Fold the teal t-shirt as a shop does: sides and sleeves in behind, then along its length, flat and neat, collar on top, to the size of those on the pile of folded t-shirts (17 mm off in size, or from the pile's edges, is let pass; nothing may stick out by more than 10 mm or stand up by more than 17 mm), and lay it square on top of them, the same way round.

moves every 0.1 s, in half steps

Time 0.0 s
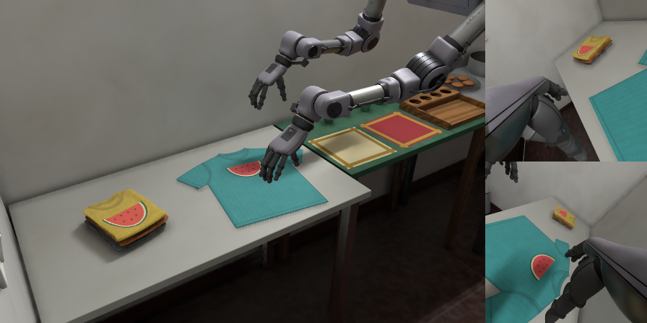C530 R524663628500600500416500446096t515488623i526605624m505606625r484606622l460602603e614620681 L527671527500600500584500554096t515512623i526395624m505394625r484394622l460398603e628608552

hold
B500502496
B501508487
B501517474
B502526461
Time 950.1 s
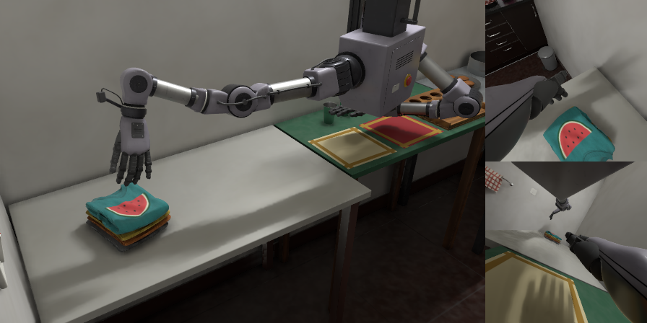C530 R603704655453580461425441470029t555604574i530643597m505654602r480644598l456622585e712675648 L417651504452585521462458583000t556396574i525400625m505393629r484394623l457385593e496629556

Li499506500m500505499r500505500
L496504500496504500500m500505499r500505500
L492508499492508499500i499506500m500505499r500505500
L490510499490512499500m500506499r500506500
L488512501490512499500m500506499r500505499
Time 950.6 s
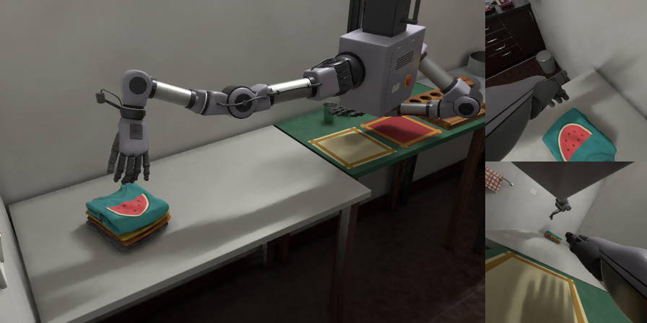C530 R603704655453580461425441470029t555604574i530643597m505654602r480644598l456622585e712675648 L416652504454586520467462586000t556396574i525409625m505402628r485402623l457385593e496631556

L490512499488512499500m500505498r500505499
L488514501488514497500m500505498r500505499
L486514501488516497500
L484516503486516497500
L486518501486516497500
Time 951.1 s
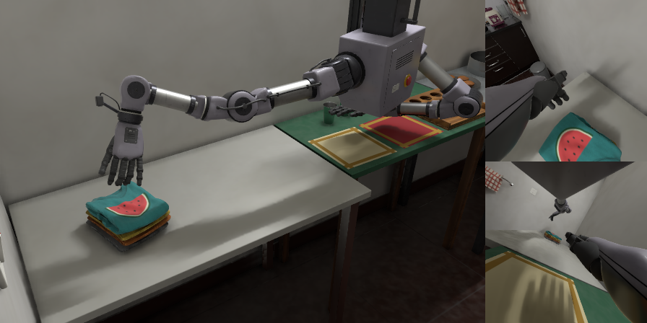C530 R603704655453580461425441470029t555604574i530643597m505654602r480644598l456622585e712675648 L412656504459590516478473594000t556396574i524409625m505409625r485409622l457385593e496635556

L488520501486518497500
L486520501486520495500
L486520501484520495500
L484524505484520495500
L488524503484520495500
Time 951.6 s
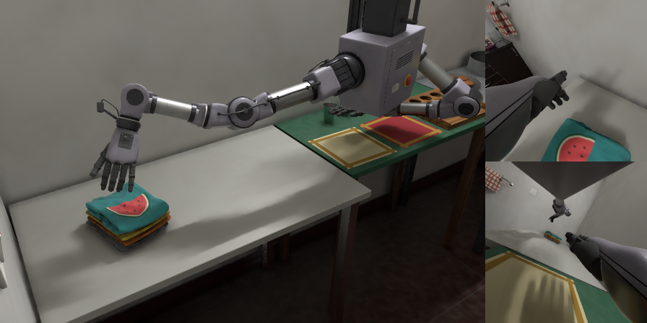C530 R603704655453580461425441470029t555604574i530643597m505654602r480644598l456622585e712675648 L409662505465593509493487599000t556396574i524409625m505409625r485409622l457385593e497641555

L488526503486520493500
L488526503486520493500
L486528507484522493500
L490528505484522493500
L492528503486522493500
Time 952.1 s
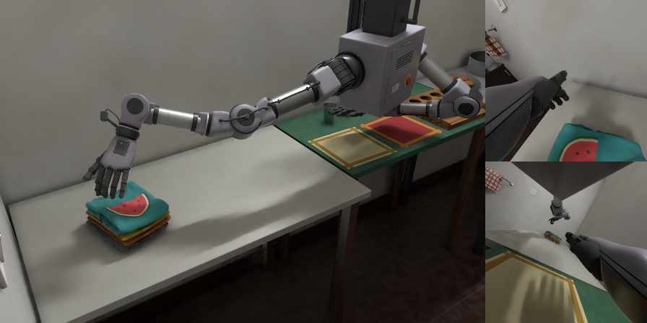C530 R603704655453580461425441470029t555604574i530643597m505654602r480644598l456622585e712675648 L407669506472596502512501599000t556396574i524409625m505409625r485409622l457385593e499646553

L490528503486520493500
L490530505485520491500
L492532507485520491500
L496530504487520491500
L496530504487520491500
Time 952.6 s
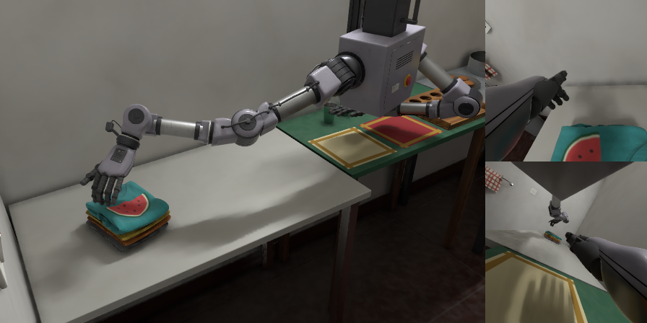C530 R603704655453580461425441470029t555604574i530643597m505654602r480644598l456622585e712675648 L405677506480598494531512594000t556396574i524409625m505409625r485409622l457385593e502650552

L496530504487520491500
L496530504489518493500
L498528504489518493500
L500528504489516493500
L500526502491516493500
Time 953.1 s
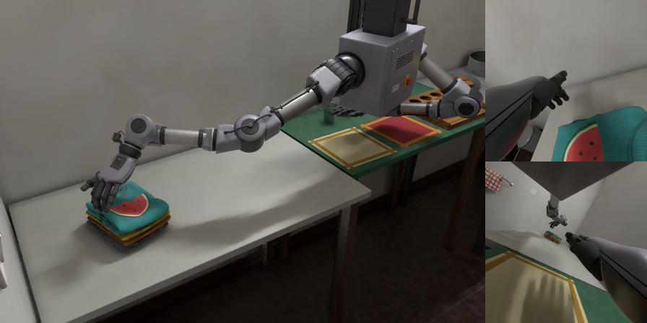C530 R603704655453580461425441470029t555604574i530643597m505654602r480644598l456622585e712675648 L405684507486598486547519586000t556396574i524409625m505409625r485409622l457385593e504654549

L500524502493514492500
L500520502494512494500
L502520502494510494500
L502512502496508496500
hold
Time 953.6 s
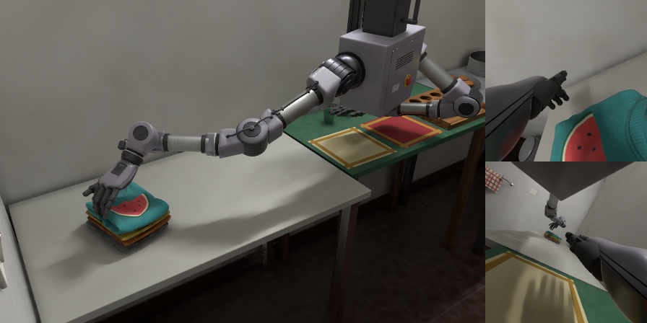C530 R603704655453580461425441470029t555604574i530643597m505654602r480644598l456622585e712675648 L405690507490598482557521580000t556396574i524409625m505409625r485409622l457385593e506656548

hold
hold
hold
L500504498
L500508498500502500500
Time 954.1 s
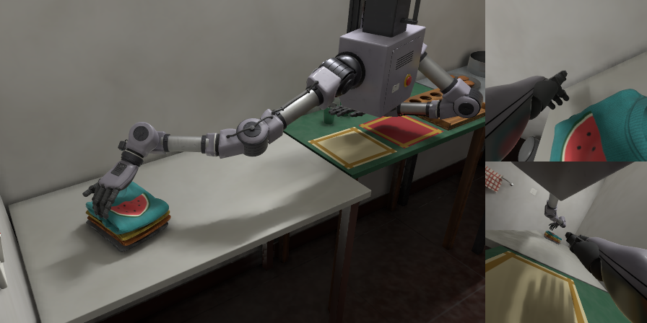C530 R603704655453580461425441470029t555604574i530643597m505654602r480644598l456622585e712675648 L405690507489598482557521579000t556396574i524409625m505409625r485409622l457385593e506656547

L500512498502504500500
L502514498502504500500
L502514498502504500500
L502516498500504500500
L500516498502506502500
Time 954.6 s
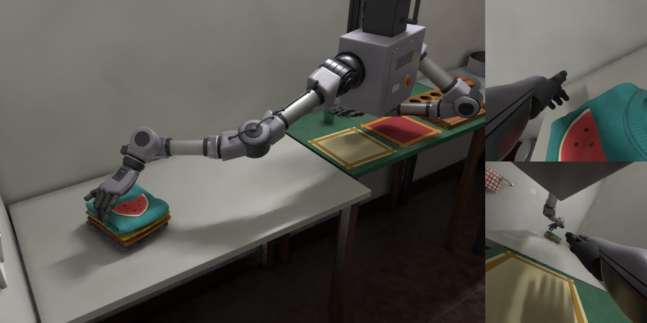C530 R603704655453580461425441470029t555604574i530643597m505654602r480644598l456622585e712675648 L406694507489598484560520577000t556396574i524409625m505409625r485409622l457385593e508656545

L500518498502506502500
L502518498502504500500
L502520498502504500500
L500520500
L500520500500502500500
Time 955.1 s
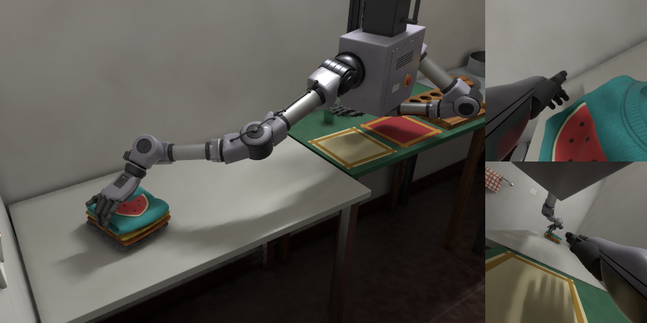C530 R603704655453580461425441470029t555604574i530643597m505654602r480644598l456622585e712675648 L406699506488598486563519575000t556396574i524409625m505409625r485409622l457385593e510657544

L500520502
L502518500
L502516500500502500500
L502514500
L502508502
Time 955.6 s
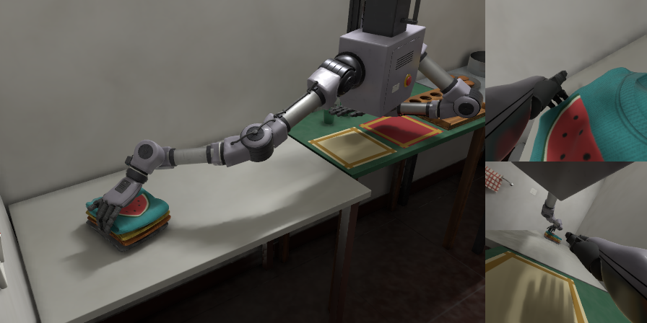C530 R603704655453580461425441470029t555604574i530643597m505654602r480644598l456622585e712675648 L406703507488598486564519575000t556396574i524409625m505409625r485409622l457385593e510659545

L502504504
L504500504
L504500506
L504498506
L504498506
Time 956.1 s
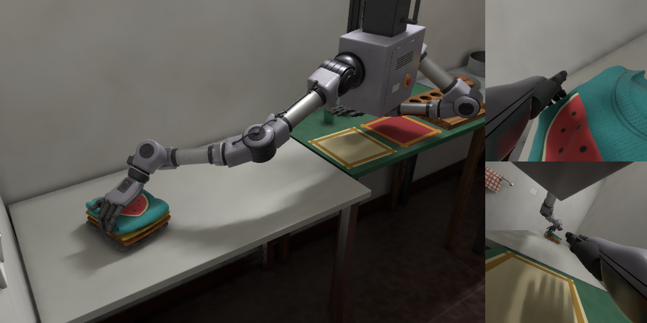C530 R603704655453580461425441470029t555604574i530643597m505654602r480644598l456622585e712675648 L407703508488598485564519575000t556396574i524409625m505409625r485409622l457385593e512658542

L504498506
L507500508
L507500508
L506500506
L506500506
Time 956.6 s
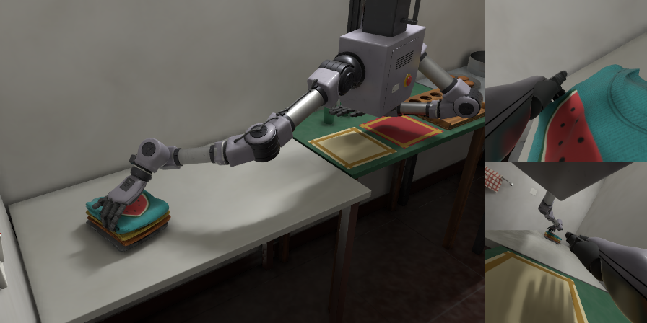C530 R603704655453580461425441470029t555604574i530643597m505654602r480644598l456622585e712675648 L409703509488598485564519575000t556396574i524409625m505409625r485409622l457385593e514655538

L505500508
L504500506
L504502506
L504500506
L504500506m500502500
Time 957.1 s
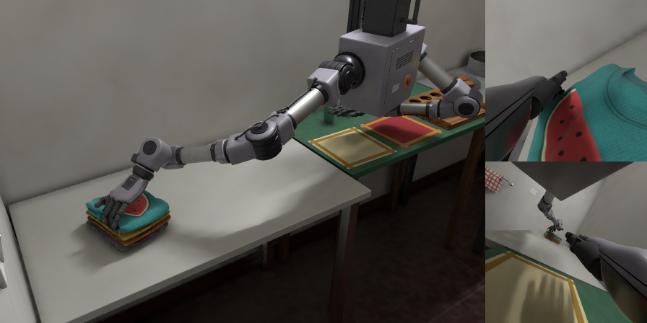C530 R603704655453580461425441470029t555604574i530643597m505654602r480644598l456622585e712675648 L410703511488598486564519575000t556396574i524409625m505408625r485409622l457385593e515652536

Lm500504500
L502502502
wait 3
Lm500499500
Lm500498501
Lm500497501
Lm500497501
Lm500498500
Lm500499499
Lm500501498
Lm500503498
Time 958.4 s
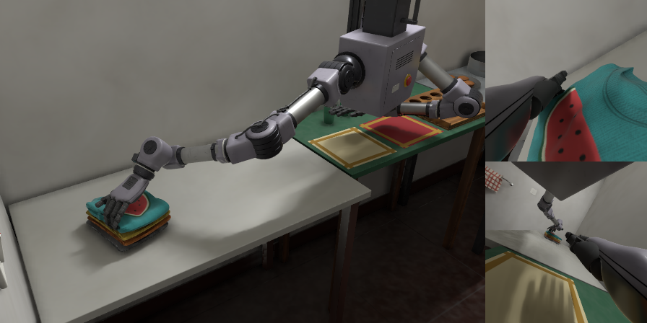C530 R603704655453580461425441470029t555604574i530643597m505654602r480644598l456622585e712675648 L410703511488598486564519575000t556396574i524409625m505409624r485409622l457385593e515651535

Lm500502500
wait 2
L495500492m500500501
L491500487m500499502
L487500485m500500501
L487498485
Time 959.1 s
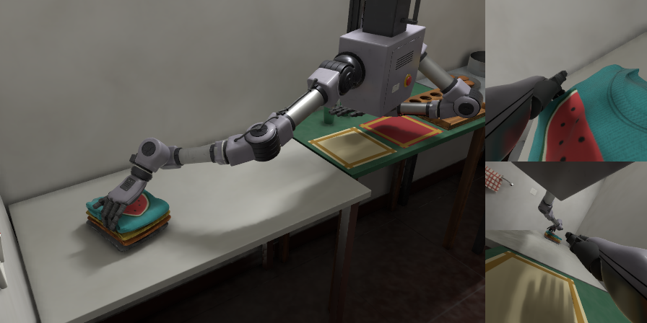C530 R603704655453580461425441470029t555604574i530643597m505654602r480644598l456622585e712675648 L409703509488598486564519575000t556396574i524409625m505409626r485409622l457385593e513655539

L489498487m500500499
L491500491m500500499
L494498494498498500500
L496496498498496500500
L496490500498496500500
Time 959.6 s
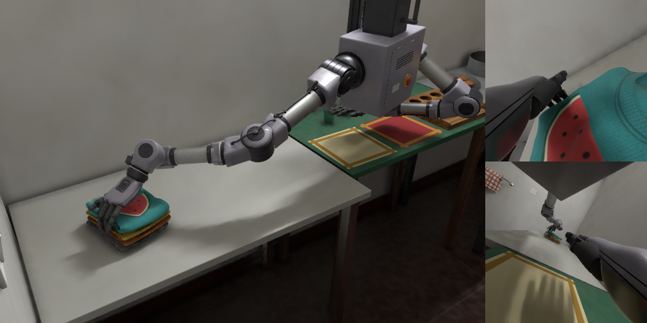C530 R603704655453580461425441470029t555604574i530643597m505654602r480644598l456622585e712675648 L406702507488598485563519575000t556396574i524409625m505409625r485409622l457385593e510659544

L498488500498496500500
L498486498498496500500
L498484498498496500500
L498480500500496500500
L498478500500496500500
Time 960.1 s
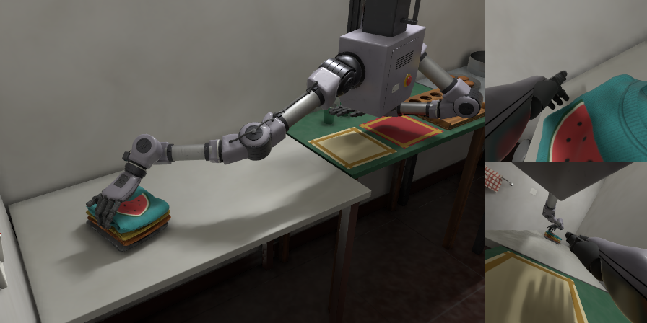C530 R603704655453580461425441470029t555604574i530643597m505654602r480644598l456622585e712675648 L406698507489598484560520577000t556396574i524409625m505409625r485409622l457385593e508658546

L498476500498496500500
L500476500498496500500
L500476502
L498476500500498500500
L498478502500496500500
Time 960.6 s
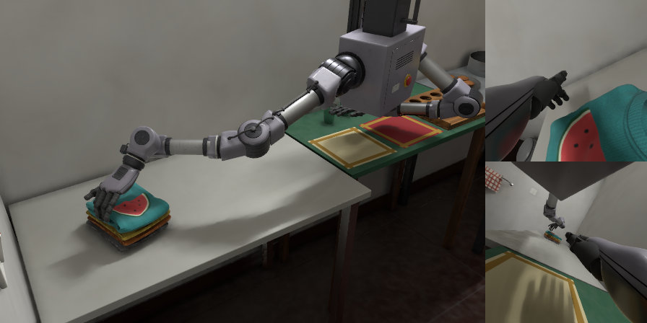C530 R603704655453580461425441470029t555604574i530643597m505654602r480644598l456622585e712675648 L406692507489598483558520579000t556396574i524409625m505409625r485409622l457385593e507656547

L498480502
L500488502
hold
hold
hold
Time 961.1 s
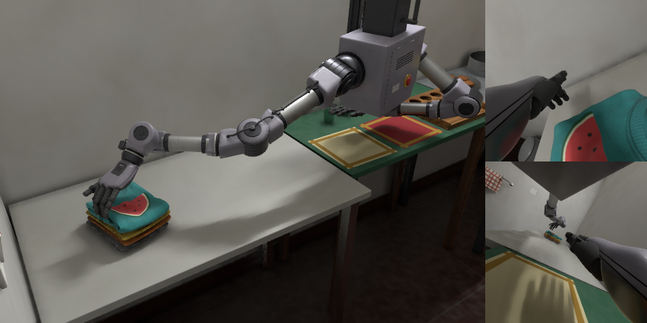C530 R603704655453580461425441470029t555604574i530643597m505654602r480644598l456622585e712675648 L406689507489598482557521580000t556396574i524409625m505409625r485409622l457385593e507656547

hold
hold
hold
L498500502
hold
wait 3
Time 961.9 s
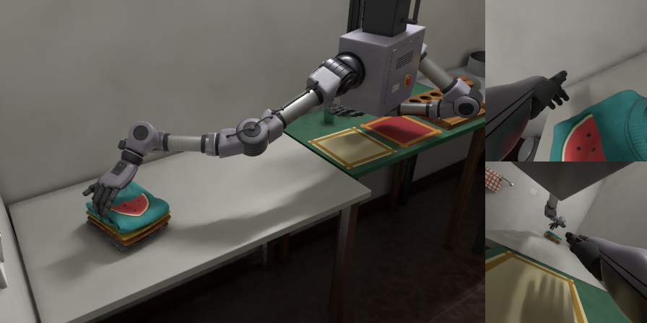C530 R603704655453580461425441470029t555604574i530643597m505654602r480644598l456622585e712675648 L405689508489598483557520580000t556396574i524409625m505409625r485409622l457385593e506656548

Li504459483m500448486r495446476l498493492
Li505452477m500443482
Li505458475l499495494
Li502482484m500485489l500498498
Lm500493493
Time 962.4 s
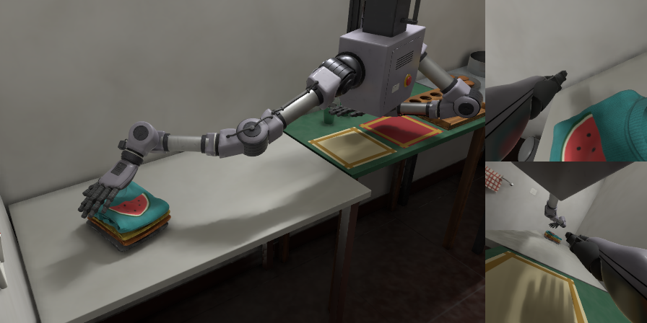C530 R603704655453580461425441470029t555604574i530643597m505654602r480644598l456622585e712675648 L405689508489598482557521580025t555396574i530359600m505353608r480356598l456379586e506656548

Li500497496m500494494
Li500499498
hold
hold
L502504504498498500500
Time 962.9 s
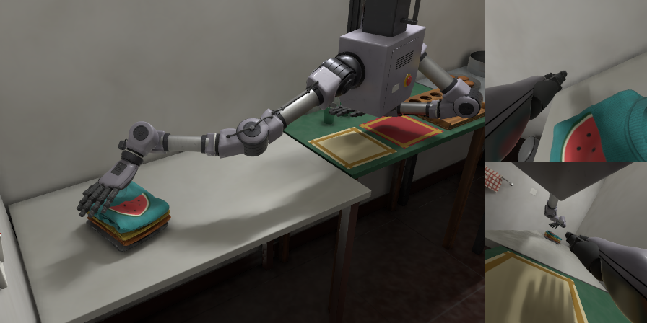C530 R603704655453580461425441470029t555604574i530643597m505654602r480644598l456622585e712675648 L405689508489598482557521580029t555396574i530357597m505347602r480355598l456378585e506656548

L503508508498498502500
L505510514498498502500
L505510514498498504500
L503510516498498504500
L505512516500496504500
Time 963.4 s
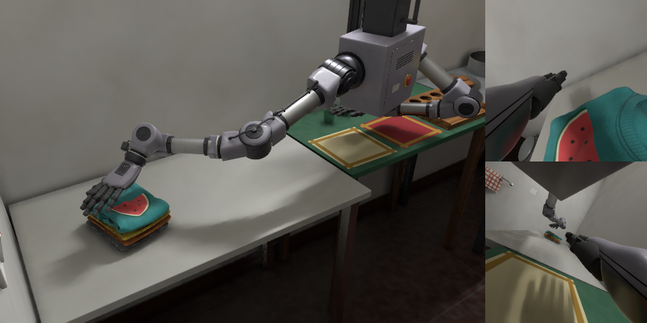C530 R603704655453580461425441470029t555604574i530643597m505654602r480644598l456622585e712675648 L406692510487597480555524580029t555396574i530357597m505347602r480355598l456378585e509657545

L505514518500496504500
L505514518498496504500
L505514520498496504500
L505514520498496504500
L505516520498496504500
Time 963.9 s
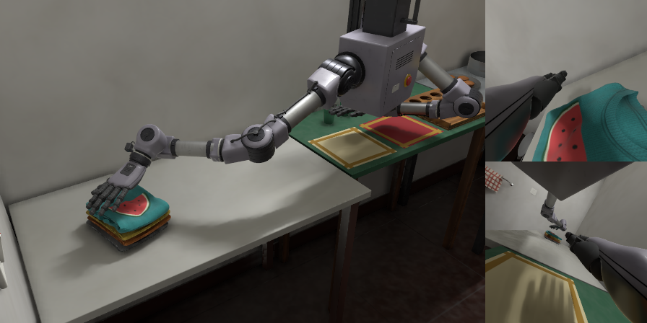C530 R603704655453580461425441470029t555604574i530643597m505654602r480644598l456622585e712675648 L407695515484596478550527582029t555396574i530357597m505347602r480355598l456378585e511659544

L505516520498496504500
L505514520498496504500
L505512520498496504500
L505514518498496504500
L503514518498498504500
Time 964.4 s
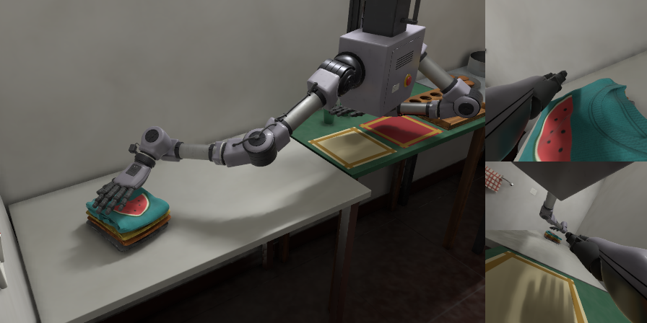C530 R603704655453580461425441470029t555604574i530643597m505654602r480644598l456622585e712675648 L409699520481595476546530583029t555396574i530357597m505347602r480355598l456378585e512663545

L503512516498498504500
L505512516498498504500
L505510512
L503508510500498502500
L500504506
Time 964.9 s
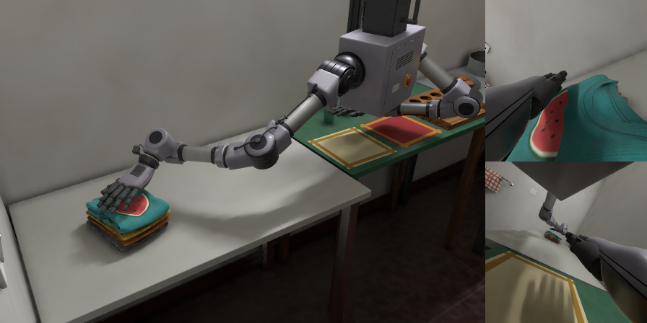C530 R603704655453580461425441470029t555604574i530643597m505654602r480644598l456622585e712675648 L410701524478594475544533584029t555396574i530357597m505347602r480355598l456378585e513666546

hold
hold
hold
L500504500
L500508502
L500512502
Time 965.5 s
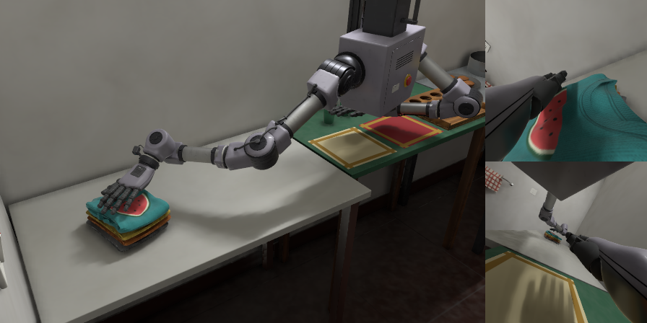C530 R603704655453580461425441470029t555604574i530643597m505654602r480644598l456622585e712675648 L409702524478594475544532584029t555396574i530357597m505347602r480355598l456378585e513667547

L500514500
L500514500
L500514500
L500516500
L500516500
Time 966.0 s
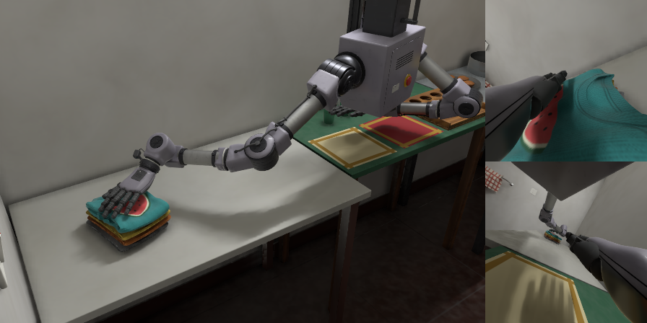C530 R603704655453580461425441470029t555604574i530643597m505654602r480644598l456622585e712675648 L409706524478594475544532584029t555396574i530357597m505347602r480355598l456378585e513669548

L500516500
L500516500
L500516500
L500516500
L500516500
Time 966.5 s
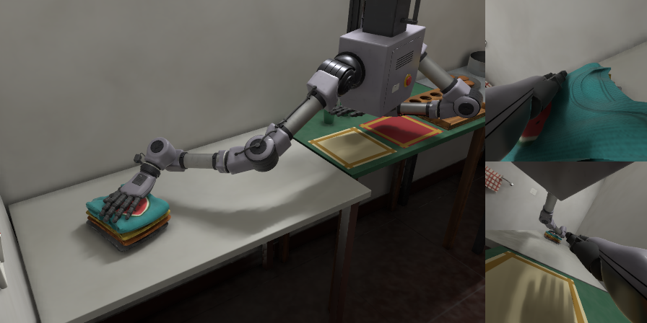C530 R603704655453580461425441470029t555604574i530643597m505654602r480644598l456622585e712675648 L409710524478594475544533584029t555396574i530357597m505347602r480355598l456378585e514672550

L500514500
L500510500
L500510500
hold
hold
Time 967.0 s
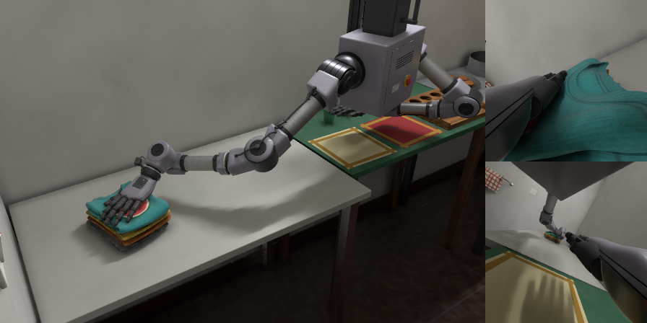C530 R603704655453580461425441470029t555604574i530643597m505654602r480644598l456622585e712675648 L409713524478594474544533584029t555396574i530357596m505346602r480355597l456378585e514673552

Lr500501500
hold
hold
hold
Lm500500501
hold
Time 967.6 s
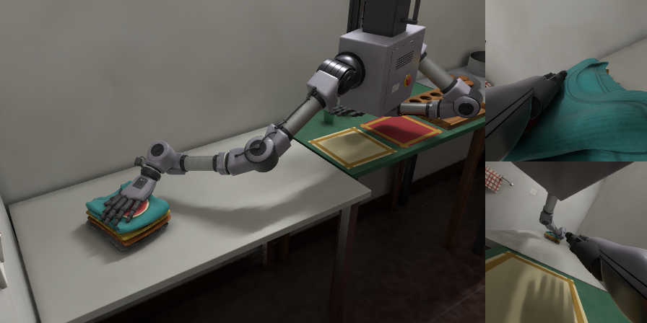C530 R603704655453580461425441470029t555604574i530643597m505654602r480644598l456622585e712675648 L409713524478594474544533584030t555396574i530357596m505346601r480355597l456378585e514673552

Lm500501501
Lm500500499r500501501
Lm500500499
Lm500501501
Lr500500501
